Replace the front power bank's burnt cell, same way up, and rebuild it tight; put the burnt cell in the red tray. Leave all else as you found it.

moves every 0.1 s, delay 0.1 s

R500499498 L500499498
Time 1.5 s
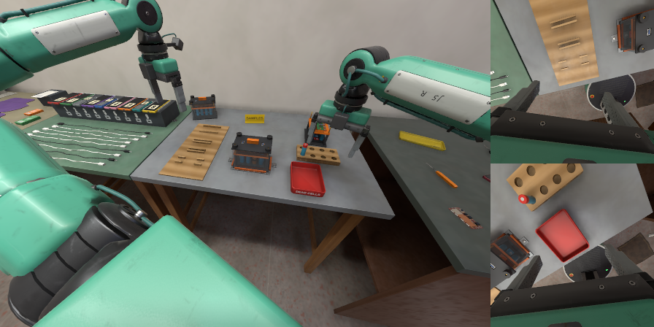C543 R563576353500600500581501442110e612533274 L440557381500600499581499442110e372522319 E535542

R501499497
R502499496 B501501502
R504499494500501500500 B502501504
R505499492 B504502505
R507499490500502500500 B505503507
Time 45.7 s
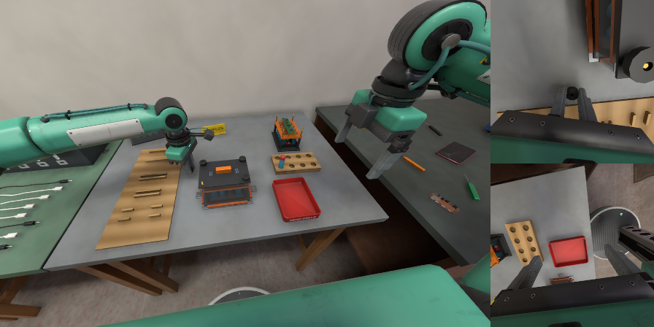C545 R561564322500600500514500401110e645537294 L450612351501600499477499403019e371549302 E492545

L499511499501517500500
L499505499500508500500
hold
hold
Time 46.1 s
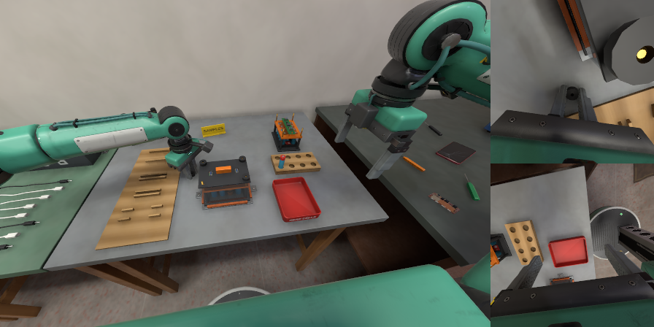C545 R561564322500600500514500401110e644537294 L450616351501600500456500410019e371553303 E492545

L500501499500500500515
hold
hold
hold
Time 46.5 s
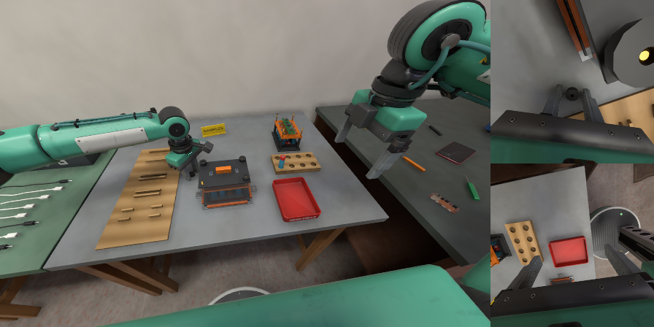C545 R561564322500600500514500401110e644537294 L450616351500600499456500410034e371553303 E492545

L499498499500501500500
L499493499500506500500
L500485499501514500500
L500475499501525500500
L499466498500535500500e500485498
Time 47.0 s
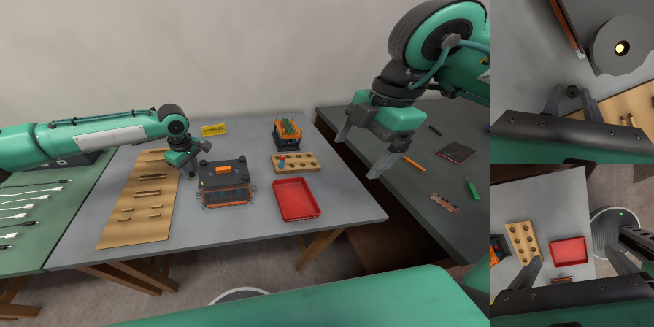C545 R561564322500600500514500401110e645537293 L450613351500600500446500416034e371552302 E492545

L499458499500542500500e501481498
L500455499500546501500e504481500
L503457497500549501500
L507462494500550500500
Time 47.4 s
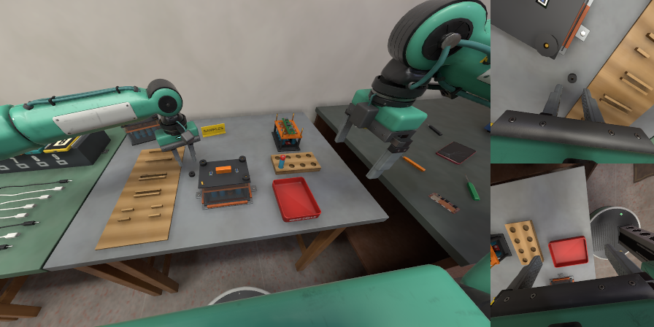C545 R561564322500600500514500401110e645537294 L450597351500600500408500461034e371544302 E492545

L515472488500550500500
L524482482500548500500e513494509
L529492480500544501500e516497512
L529497480500539500500e516500512
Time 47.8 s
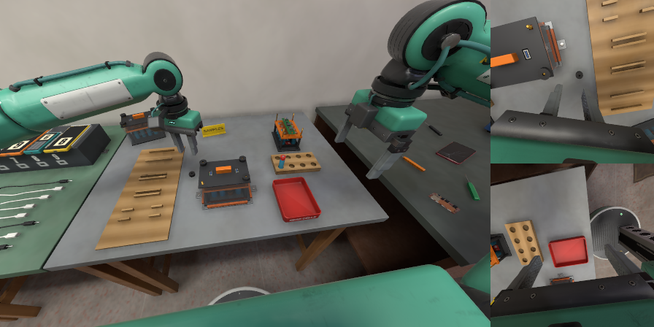C545 R561564322500600500514500401110e645537294 L457584347500600500406500533034e375541304 E492545

L521500484500528500500
L513500490500518500500
L506499495500509499500
hold
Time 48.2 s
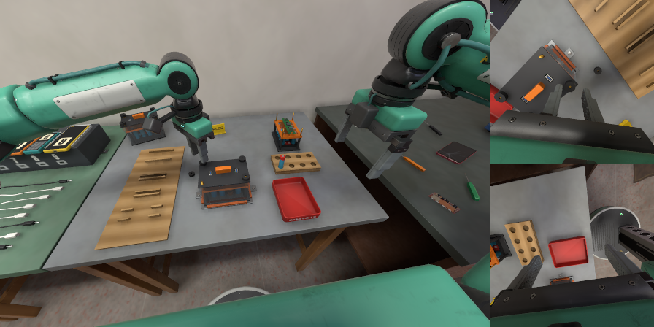C545 R561564322500600500514500401110e644537294 L466584340499600500429500571034e380540308 E492545

L499499498500500500500
hold
L499501499
L499507499
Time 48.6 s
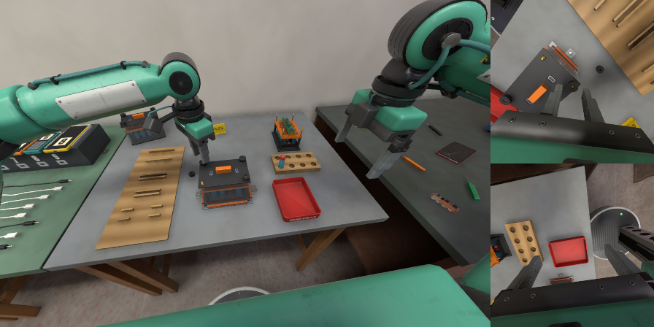C545 R561564322500600500514500401110e644537294 L467584340500600500431500572034e381541308 E492545

L499513499
L499515500
L499514500
L499508499
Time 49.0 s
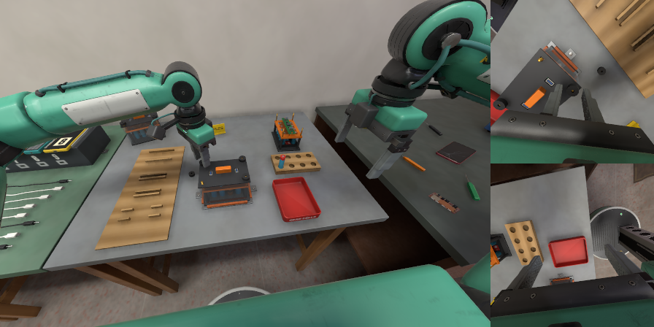C545 R561564322500600500514500401110e644537294 L467588340500600500431500572034e380543308 E492545

L499502498500500500466
hold
hold
hold
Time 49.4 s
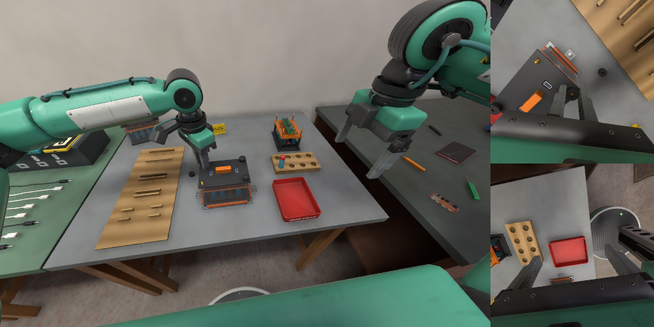C545 R561564322500600500514500401110e644537294 L467591340500600500431500572021e380545308 E492545

L500499499500496500500
L500499499500475500500e499495499
L500499499500452499500
L500499499500442499500e500491498
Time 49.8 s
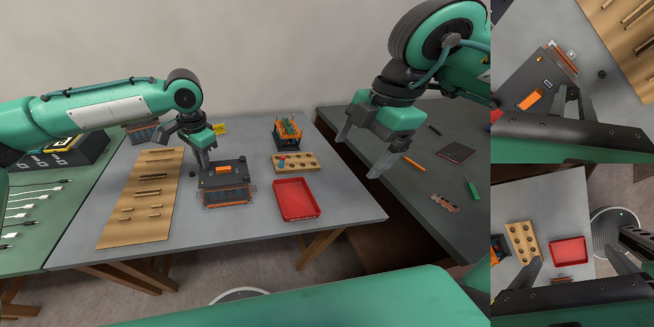C545 R561564322500600500514500401110e645537294 L467591340500600500421500561021e380544308 E492545

L499499499500440499500
L499499499501440499500e501491498
L499499499501440499500
L499499499500441499500e501491498
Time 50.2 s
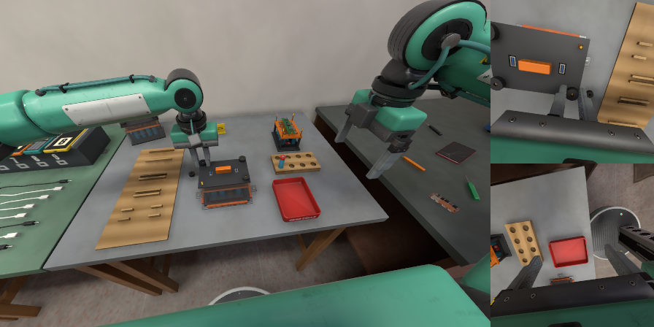C545 R561564322500600500514500401110e644537294 L467591340500600500403500477021e380540307 E492545

L499499499500441499500
L499499499500440500500e501490498
L499499499500440500500
L499499499501440500500e501488497
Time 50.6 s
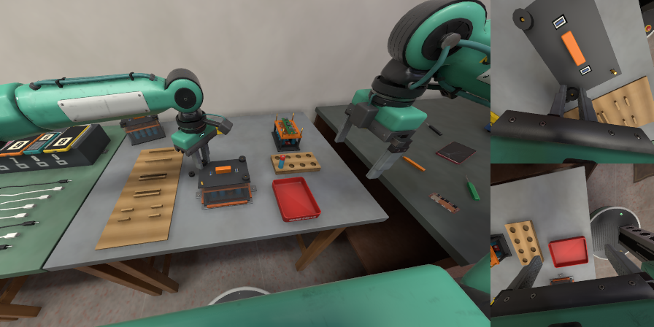C545 R561564322500600500514500401110e644537294 L467591340500600499457499410020e380535306 E492545

L499499499501441500500
L499499499500441500500e502488497
L499499499500440499500
L499499498501441500500e501487496
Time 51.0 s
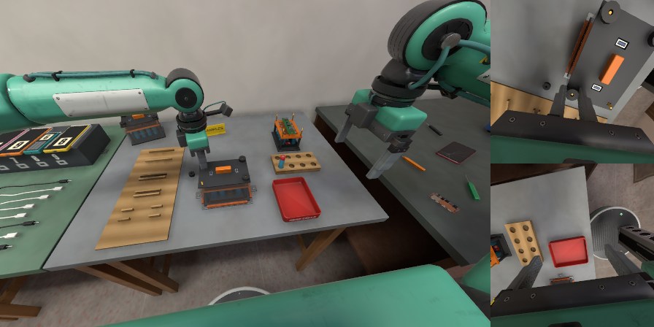C545 R561564322500600500514500401110e644537294 L467591340500600499544499410020e381530305 E492545

L499499498500441500500
L499499498500441499500e503486496
L499499498500440499500
L499499498500439499500e504484495
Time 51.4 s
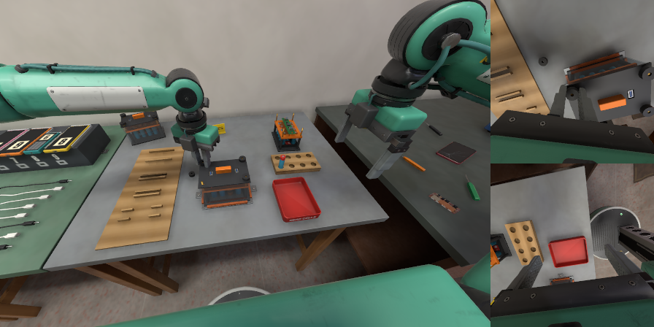C545 R561564322500600500514500401110e644537293 L467591340500600500597500478020e382524303 E492545

L500499498500440499500
L500499498500440499500
L500499498500440499500e506485495
L500499498500440499500
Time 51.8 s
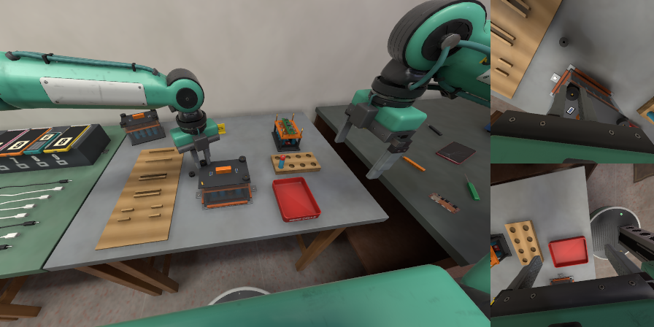C545 R561564322500600500514500401110e644537294 L467591340500600500578501563020e384518301 E492545

L500499498500445499500
L500499499501466500500
L500499499501487500500
hold
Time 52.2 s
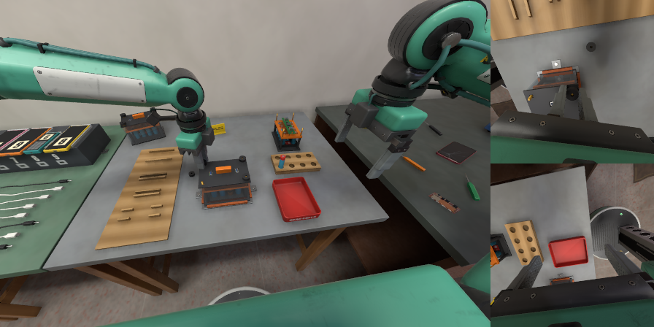C545 R561564322500600500514500401110e644537294 L467590340500600499515501599020e386512299 E492545

hold
L500499499500500500510
L500499499500500500509e501498500
hold
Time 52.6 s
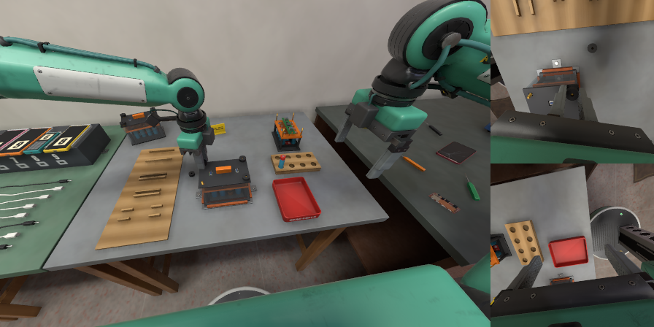C545 R561564322500600500514500401110e644537294 L467590340500600499513501599027e387512299 E492545

hold
L499499499501505500500
L499499499501525500500
L499500499500547500500e494515506
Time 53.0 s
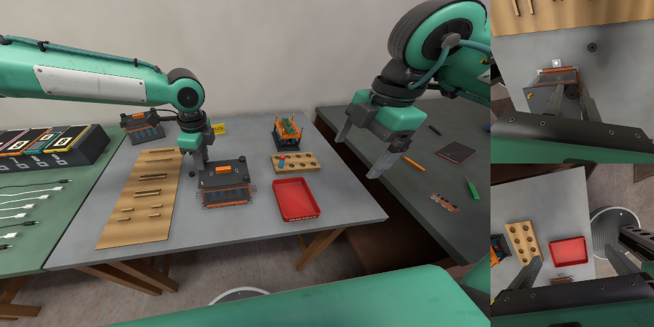C545 R561564322500600500514500401110e644537294 L467590340500600499514501599029e387511299 E492545

L499500499500557500500
L499499499500560500500
L499499499500559500500e494517505
L499499499500560501500
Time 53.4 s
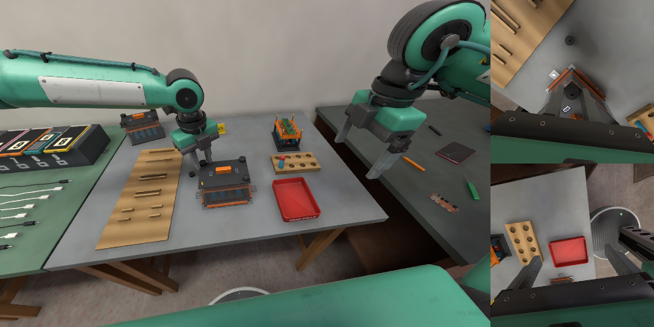C545 R561564322500600500514500401110e644537294 L467591340500600500581500559029e383519302 E492545

L499499499500560501500e497515505
L499500499500560500500
L499500499500559500500e497513504
L499500499500559501500
